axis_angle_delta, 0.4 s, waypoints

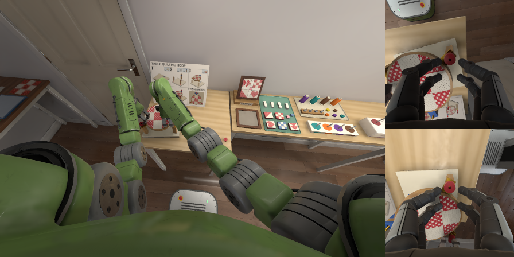R 515 189 1008, 0 0 -100, -100 -10 0, 31, tips 18 -23 147, 18 24 147, -18 23 147, -18 -24 147. L 512 363 1007, 0 0 -100, 17 99 0, 30, tips 19 23 146, 18 -23 147, -18 -23 146, -18 23 147. Base. Camera 102 10 1650, 51 5 -86, 10 -99 0

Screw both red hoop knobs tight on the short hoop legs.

right position: -1.4 -0.9 0.0; rotation: 0.00 0.00 1.00 55.4; gripper: 3.1; thumb: 0.0 0.0 0.0; index: 0.0 0.0 0.0; middle: 0.0 0.0 0.0; ring: 0.0 0.0 0.0
left position: -0.5 1.5 0.0; rotation: 0.00 0.00 1.00 55.0; gripper: 3.1; thumb: 0.0 0.0 0.0; index: 0.0 0.0 0.0; middle: 0.0 0.0 0.0; ring: 0.0 0.0 -0.1
base: 0.0 0.0 0.0
